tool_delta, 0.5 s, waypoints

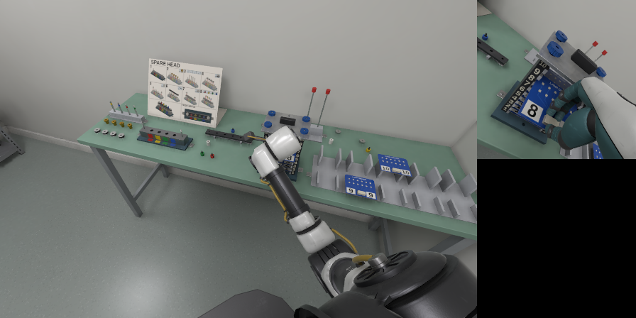R 150 542 560, 7 98 18, 30 -20 93, 9, tips 15 32 124, 24 56 126, 6 57 125, -10 43 55, -22 42 51. Base. Head -28 45. Camera 713, 0 71 70, 100 0 0

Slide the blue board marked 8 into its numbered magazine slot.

R499509492461502498513t500494500i500509500m500508500r500498504l500498504 B500500500
